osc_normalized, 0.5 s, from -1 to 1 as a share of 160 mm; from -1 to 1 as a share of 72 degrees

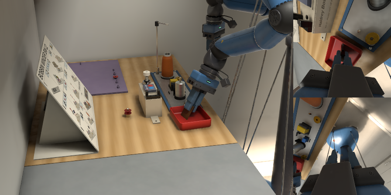R 243 -38 952, 0 0 -100, -8 -100 0, 36. L 174 292 859, 27 42 -87, -47 -73 -50, 12. Base. Camera -413 1462 1480, 50 -76 -41, -84 -54 -3

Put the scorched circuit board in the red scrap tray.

[0.000, 0.000, 0.000, 0.000, 0.000, 0.000, 0.23, -0.007, -0.008, 0.026, 0.000, 0.000, 0.000, 0.33, 0.000, 0.000, 0.000]
